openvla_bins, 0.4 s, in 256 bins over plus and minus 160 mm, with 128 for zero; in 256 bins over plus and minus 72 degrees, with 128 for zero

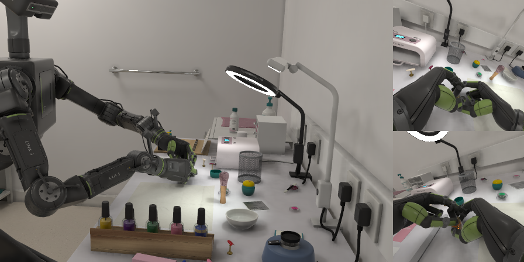R -47 148 1389, 13 40 91, 99 -9 -10, 24, tips 15 28 124, 23 68 126, 6 66 125, -10 43 56, -22 42 51. L -47 115 1383, 18 74 -65, -97 2 -23, 24, tips 15 -29 124, 24 -65 125, 8 -70 124, -9 -40 62, -22 -40 56. Base. Camera 455, 3 -98 -21

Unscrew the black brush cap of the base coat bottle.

128 128 128 128 128 128 25 127 128 128 128 128 128 128 129 129 128 128 128 128 128 128 127 127 132 128 128 128 77 128 128 128 128 130 128 127 126 128 127 128 129 128 128 130 128 128 128
